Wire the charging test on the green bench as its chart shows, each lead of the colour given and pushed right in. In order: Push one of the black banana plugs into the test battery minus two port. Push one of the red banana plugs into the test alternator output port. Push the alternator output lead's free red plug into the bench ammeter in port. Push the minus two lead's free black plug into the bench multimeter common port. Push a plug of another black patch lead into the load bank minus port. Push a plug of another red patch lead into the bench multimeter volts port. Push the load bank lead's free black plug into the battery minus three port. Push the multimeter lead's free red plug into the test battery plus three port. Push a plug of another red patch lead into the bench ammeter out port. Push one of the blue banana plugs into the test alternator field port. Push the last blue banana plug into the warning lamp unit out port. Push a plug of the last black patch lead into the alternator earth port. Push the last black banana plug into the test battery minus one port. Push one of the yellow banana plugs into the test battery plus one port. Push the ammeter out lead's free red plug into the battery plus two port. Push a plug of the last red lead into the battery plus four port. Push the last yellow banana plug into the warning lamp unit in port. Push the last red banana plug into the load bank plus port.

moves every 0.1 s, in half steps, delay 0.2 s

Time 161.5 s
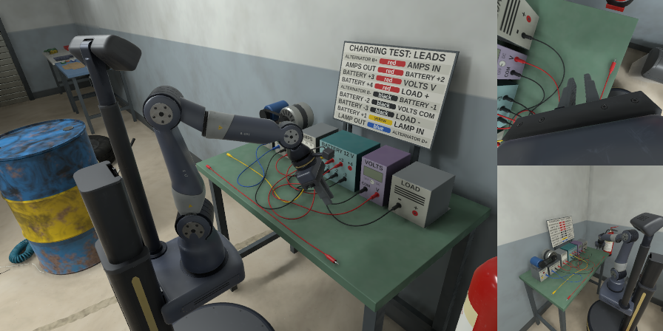C529 R546645448545587481462500407019e441565457

R490568431499536501500
R493572447499534501500
R496562471497526500500
R499544490499516499500
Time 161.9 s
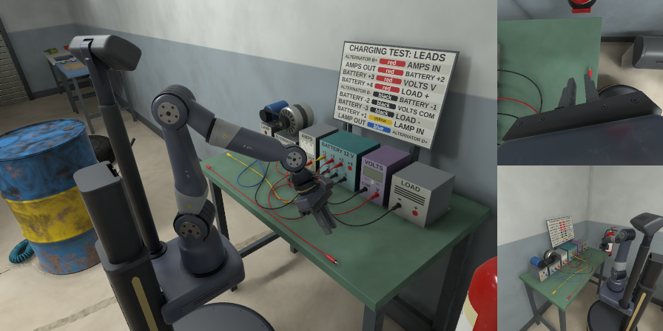C529 R544656431540587471441500419019e449565456

R499522499500508500500
hold
R500500500
hold
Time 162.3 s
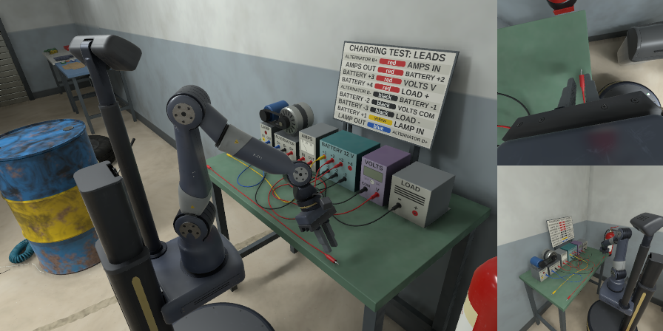C529 R543668426534587464428499431019e457566455

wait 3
R501500501
hold
R500500500
hold
hold
R500506500500506500500
R500514500499512499500
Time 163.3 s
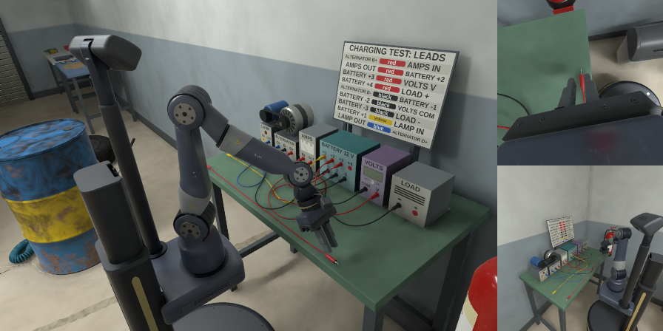C529 R543668426534587464428499431019e458566455

R500524500499518499500
R499532501500522500500
R499536501500516500500
R500534500500508500500
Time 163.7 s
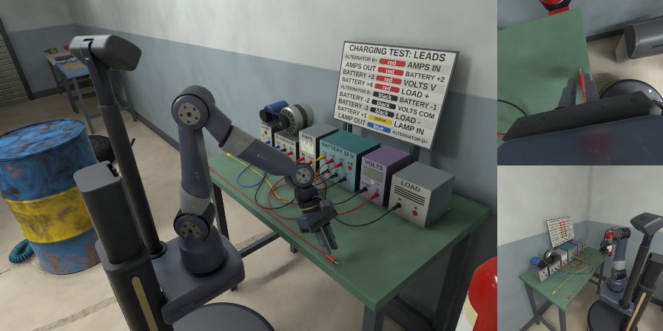C529 R543671426531586460422499437019e461566455

R499522499
R499510499
hold
hold
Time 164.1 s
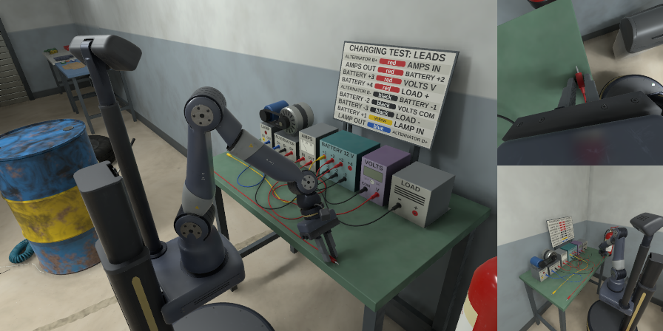C529 R543678426528586458417499444019e468568455

R497502500500500500481
hold
hold
hold
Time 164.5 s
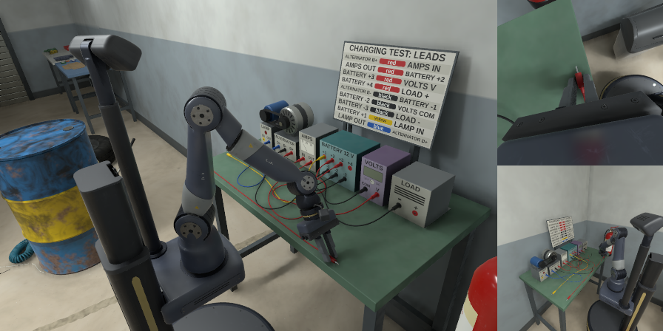C529 R543678426528586458417500444012e467568455

R500500500
R500486500
R500466500500496500500
R500440506500486500500
R502424514500474500500
